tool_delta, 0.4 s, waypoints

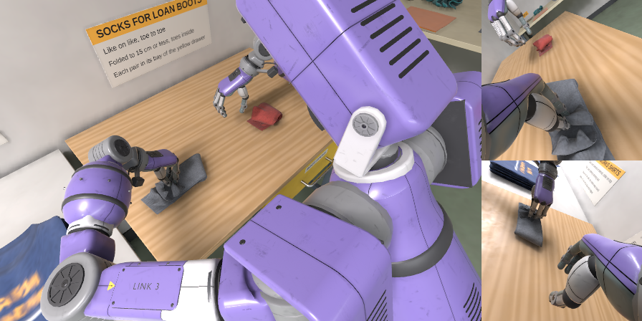R -41 530 675, 0 100 0, -97 0 -23, 42, tips 15 18 124, 21 75 125, 4 75 125, -12 76 122. L -225 620 466, 0 100 0, -66 0 -75, 1, tips 14 -38 126, 21 -55 126, 3 -53 127, -13 -50 122. Base. Camera 1477, -2 75 66, 100 3 0

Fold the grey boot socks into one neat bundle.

R500500500500500500501t500500500i500500500m500500500r500500500 L500499500500500500527t501512498i500486499m501485499r500482500 B501500500
